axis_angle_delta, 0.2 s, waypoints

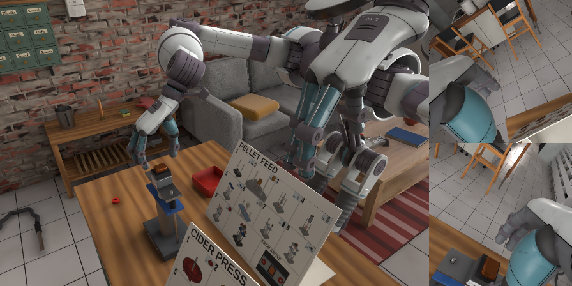R 780 42 319, 0 0 -100, 100 5 0, 66, tips 21 14 153, 34 101 155, 9 101 154. L 679 524 576, 0 0 -100, -98 -19 0, 119, tips 21 14 152, 30 -130 154, 6 -130 154. Base. Camera 989 773 793, -40 -76 -51, -87 48 -3

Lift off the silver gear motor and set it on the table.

right position: 0.0 0.2 -2.3; rotation: -0.69 0.68 0.27 0.4; gripper: 6.6; thumb: 0.0 0.0 0.0; index: 0.0 0.0 0.0; middle: 0.0 0.0 0.0
left position: 0.0 -0.1 -0.1; rotation: -0.37 0.57 -0.73 0.4
base: -0.1 0.0 0.0
